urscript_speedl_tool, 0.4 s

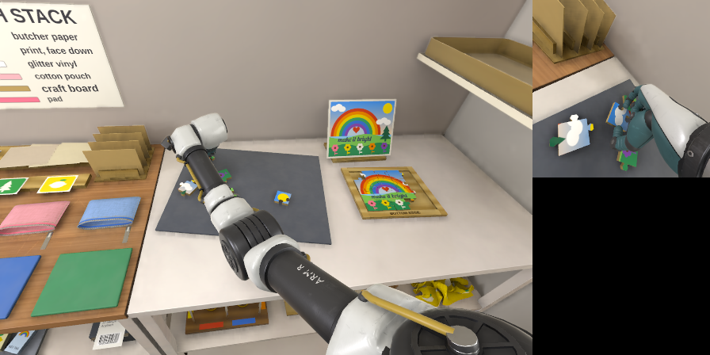R -176 547 628, 0 100 0, -42 0 91, 23, tips 16 20 107, 17 73 108, 7 44 64, -9 41 57, -21 40 52. Base. Head -35 38. Camera 579, 4 68 73, 100 -5 0

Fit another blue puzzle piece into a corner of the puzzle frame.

speedl(in_tool([-0.228, -0.092, -0.022, 0.00, 0.01, 0.92]), a=5)
rq_move(233)
set_thumb([0.000, 0.000, 0.000])
set_index([0.000, 0.000, 0.000])
set_middle([0.000, 0.000, 0.000])
set_ring([-0.002, 0.003, -0.003])
set_little([-0.001, 0.003, -0.003])
set_base([0.000, 0.000, 0.000])
set_head([0.00, 0.00])
